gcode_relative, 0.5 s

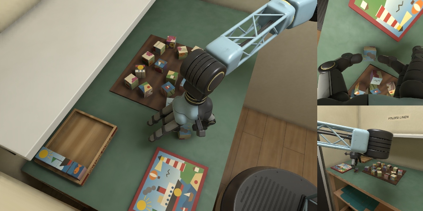R 589 124 62, 0 6 -100, 77 64 4, 39, tips 0 -32 157, 30 117 163, 0 30 160, -30 117 163. Camera 482 459 738, 29 -45 -84, -83 -56 1

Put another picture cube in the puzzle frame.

G91 G1 X3.6 Y-3.8 Z-0.2 A25.7 B20.1 C6.0 S40.1
M100 (index) 0.0 2.6 -1.6
M100 (ring) 0.0 2.4 -2.0
